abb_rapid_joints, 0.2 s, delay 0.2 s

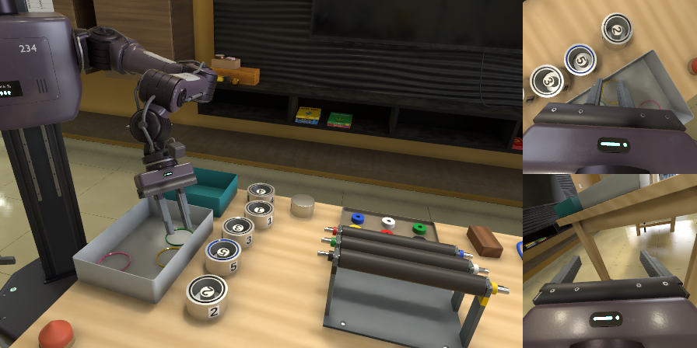R joints 7 58 -59 88 1 49 -135, 398 -144 664, 37 93 -7, 90 -38 -21, 110. L joints 72 40 -66 88 -77 -34 -53, 637 197 841, 50 1 -87, 3 -100 0, 27. Torso joints 605. Camera 1235 -18 1283, -73 51 -46, 55 83 4
T_ROB_R: MoveAbsJ [7.1,58.3,-59.4,88.0,1.2,48.6,-134.8], vmax, fine, tool0;
T_ROB_R: g_MoveTo 110.0;
T_ROB_L: MoveAbsJ [72.2,40.4,-66.1,87.5,-77.0,-34.5,-52.9], vmax, fine, tool0;
T_ROB_L: g_MoveTo 26.6;
Set_torso [604.6];

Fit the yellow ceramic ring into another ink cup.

T_ROB_R: MoveAbsJ [7.1,58.1,-59.5,87.7,1.1,48.7,-134.9], vmax, fine, tool0;
T_ROB_L: MoveAbsJ [71.9,38.9,-73.8,88.1,-72.3,-35.8,-47.4], vmax, fine, tool0;
Set_torso [605.9];
